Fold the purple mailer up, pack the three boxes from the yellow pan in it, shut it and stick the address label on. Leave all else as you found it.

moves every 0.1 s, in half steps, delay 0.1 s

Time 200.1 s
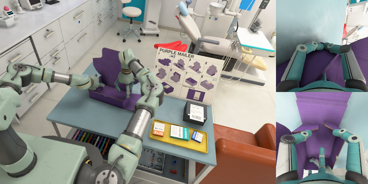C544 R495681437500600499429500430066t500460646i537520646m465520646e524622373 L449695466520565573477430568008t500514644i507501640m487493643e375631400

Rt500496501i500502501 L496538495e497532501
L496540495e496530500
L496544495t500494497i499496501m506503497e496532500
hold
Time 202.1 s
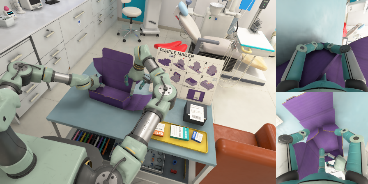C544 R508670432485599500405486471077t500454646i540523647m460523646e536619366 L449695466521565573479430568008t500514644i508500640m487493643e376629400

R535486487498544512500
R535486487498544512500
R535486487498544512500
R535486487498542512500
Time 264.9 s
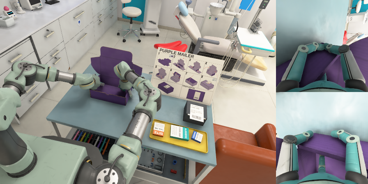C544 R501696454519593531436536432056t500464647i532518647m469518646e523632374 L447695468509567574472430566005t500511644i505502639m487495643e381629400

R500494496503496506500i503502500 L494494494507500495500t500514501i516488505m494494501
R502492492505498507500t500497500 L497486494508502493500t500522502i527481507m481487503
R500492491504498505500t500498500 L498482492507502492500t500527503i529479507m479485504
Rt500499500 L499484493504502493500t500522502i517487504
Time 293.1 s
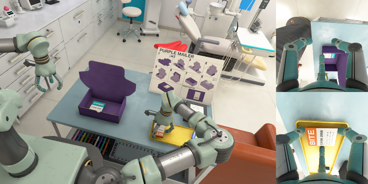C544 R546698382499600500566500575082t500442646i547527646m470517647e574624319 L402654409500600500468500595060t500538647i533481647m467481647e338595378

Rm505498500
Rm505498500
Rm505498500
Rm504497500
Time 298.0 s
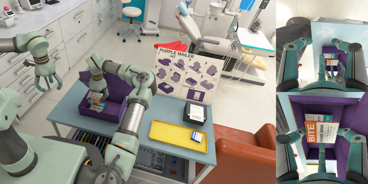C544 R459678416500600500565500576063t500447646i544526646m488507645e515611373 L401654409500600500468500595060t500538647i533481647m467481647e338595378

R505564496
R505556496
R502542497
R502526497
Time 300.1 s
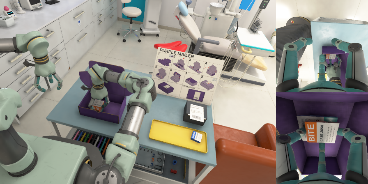C544 R459693416500600500566500575064t500446646i544527647m487508646e516620375 L401654409500600500468500595060t500538647i533481647m467481647e338595378

Rt500497500i503501500m498501500
Rt500496500i503501500m497502500
Rt500489500i510505500m482510500
Rt500492500i508504500m475515501
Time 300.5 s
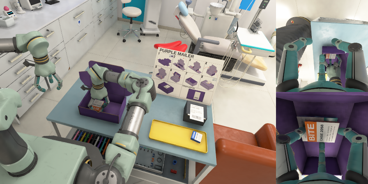C544 R459693416500600500566500575072t500442646i547528647m484509646e515620375 L401654409500600500468500595060t500538647i533481647m467481647e338595378

Rt500497500i504501500m471517501
Rt500504500i498498500m479512500
R502496497t500506500i496497500
R502488497502500501500t500506500
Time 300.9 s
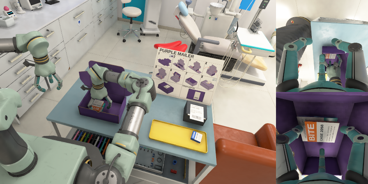C544 R459693416500600500566500575101t500438647i552530647m454527647e515620375 L401654409500600500468500595060t500538647i533481647m467481647e338595378

R502474497
R502456497501500503500
R502442497
R502426497
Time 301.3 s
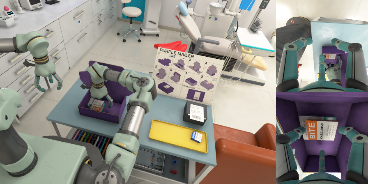C544 R459688416499600500566500575098t500443646i550529647m451528647e516616374 L401654409500600500468500595060t500538647i533481647m467481647e338595378

R501420498
R501438498
hold
hold
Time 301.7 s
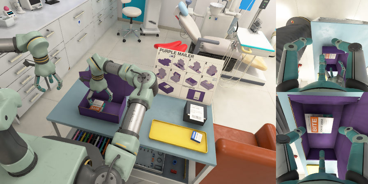C544 R459676416499600500566501575098t500443646i550529647m451528647e516610373 L401654409500600500468500595060t500538647i533481647m467481647e338595378

hold
hold
hold
R541478484t500508500i493496500m504498500
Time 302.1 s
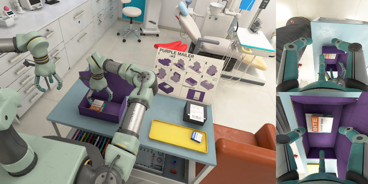C544 R459676416499600500566501575098t500443646i550529647m451528647e515610373 L401654409500600500468500595060t500538647i533481647m467481647e338595378

R579462473500502500500t500511500i491495500
R613460462500516500500i496498500m504498500
R619474459500530500500t500499500i496498500m504497500
R620486457500540500500t500501500m504497500
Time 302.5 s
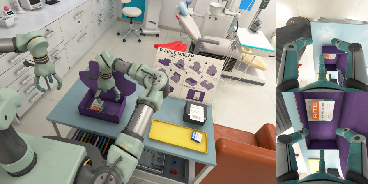C544 R476671411499600500572501570084t500452647i543525647m456526647e530606365 L401654409500600500468500595060t500538647i533481647m467481647e338595378

R618490461500544500500i498499500m501499500
R618494461498544499500t500507499i494497499m505497499
R618494461498544499500t500502500i497498500m503498500
R619492459498542499500t500499500i501500500m501500500
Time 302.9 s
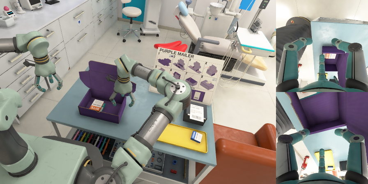C544 R497670404499600501588501547074t500456646i538522646m460523646e547606353 L401654409500600500468500595060t500538647i533481647m467481647e338595378

R619494459498542499500i502501500
R620496462498544499500
R618496461501544498500
R618496461501544498500
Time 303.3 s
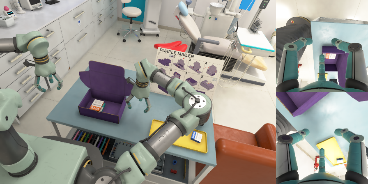C544 R519669397499600500598501522078t500453646i540523646m459524646e560608339 L402654409500600500468500595060t500538647i533481647m467481647e338595378

R618496461501544498500
R617500462498544499500
R619500463498542499500
R619500463498542499500
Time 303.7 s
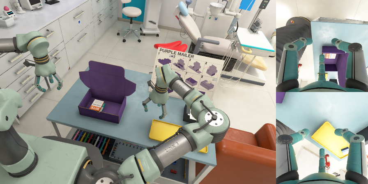C544 R541669390499600501600501494078t500453646i540523646m459524646e569611325 L402653409500600500468500595060t500538647i533481647m467481647e338595378

R619500463499542497500
R616500464501544498500
R616502464501544498500
R617502462500542500500
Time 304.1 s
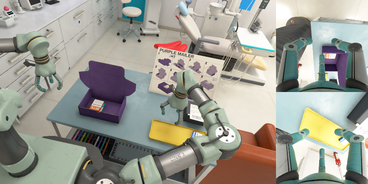C544 R563670384500600501594501467078t500453646i540523646m459524646e574614313 L402654409500600500468500595060t500538647i533481647m467481647e338595378

R617504462498538499500
R616510464498530499500
R612520464499522497500
R600546469
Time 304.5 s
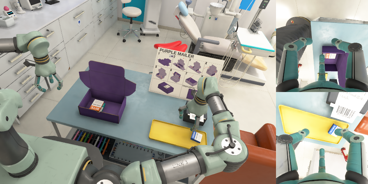C544 R585672378499600500586501448078t500453646i540523646m459524646e576618307 L402653409500600500468500595060t500538647i533481647m467481647e338595378

R581566474
R545556484
R518526492
hold
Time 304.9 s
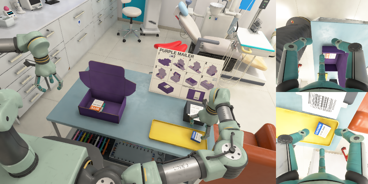C544 R596682374500600500585500447078t500453646i540523646m459524646e577622306 L402654409500600500468500595060t500538647i533481647m467481647e338595378

hold
hold
hold
hold
hold
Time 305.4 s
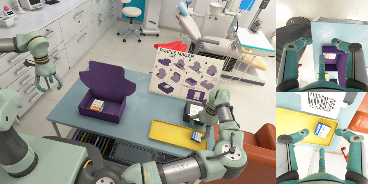C544 R596682374500600500585500447078t500453646i540523646m459524646e577622306 L402653409500600500468500595060t500538647i533481647m467481647e338595378

R496496500
R493496501
hold
hold
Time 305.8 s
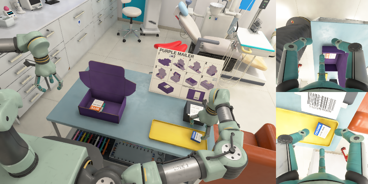C544 R596682375500600500585500447078t500453646i540523646m459524646e577622306 L402653409500600500468500595060t500538647i533481647m467481647e338595378

hold
R492528498t500501500i499499500m501499500
R485558498i499500500
R485572498
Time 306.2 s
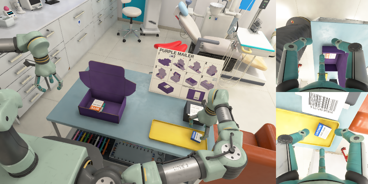C544 R595687375500600500585500447077t500454646i540523646m460523646e578624306 L402653409500600500468500595060t500538647i533481647m467481647e338595378

R491560500
R496542500
R497530498
R497516498
